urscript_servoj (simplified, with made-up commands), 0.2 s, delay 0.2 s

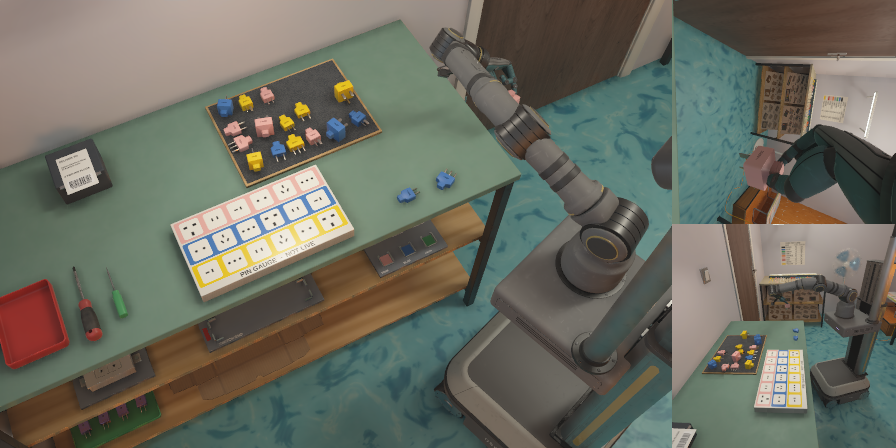R joints -9 61 -43 54 -15 98 51, 461 -202 148, -72 1 -69, -1 -100 -1, 2, tips 13 28 104, 13 52 105, 5 34 53. Torso joints 485. Base. Camera -90 857 1415, 39 -34 -85, -69 -72 -3
servoj([-0.1580, 1.0641, -0.7480, 0.9343, -0.2595, 1.7125, 0.8971])
rq_move(248)
set_thumb([0.013, 0.028, 0.104])
set_index([0.013, 0.052, 0.105])
set_middle([0.005, 0.034, 0.053])
set_torso([0.485])
set_base([0.000, 0.000, 0.0000])

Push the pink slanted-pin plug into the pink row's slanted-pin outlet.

servoj([-0.1579, 1.0647, -0.7479, 0.9332, -0.2597, 1.7130, 0.8970])
rq_move(255)
set_thumb([0.017, 0.056, 0.089])
set_index([0.019, 0.023, 0.090])
set_base([0.033, 0.108, -0.0472])
